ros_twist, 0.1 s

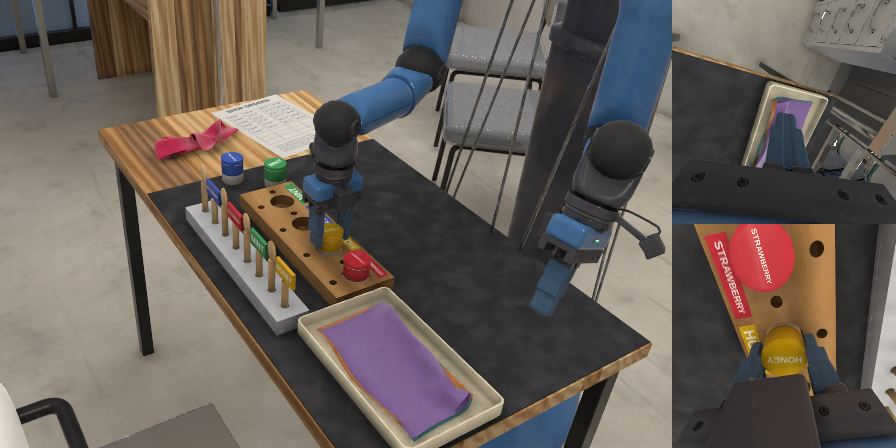R 461 -45 59, 0 0 -100, 100 -4 0, 46. L 412 384 188, 40 6 -91, 90 12 41, 0. Base. Camera 1084 809 790, -50 -67 -56, -82 57 6

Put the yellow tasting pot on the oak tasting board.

right_twist: {linear: {x: -0.004, y: -0.001, z: -0.021}, angular: {x: 0.00, y: 0.00, z: 0.00}}
right_gripper: {position: 0.042}
left_twist: {linear: {x: 0.000, y: 0.000, z: 0.000}, angular: {x: 0.00, y: 0.00, z: 0.00}}
left_gripper: {position: 0.000}
cmd_vel: {linear: {x: 0.000, y: 0.000}, angular: {z: 0.00}}
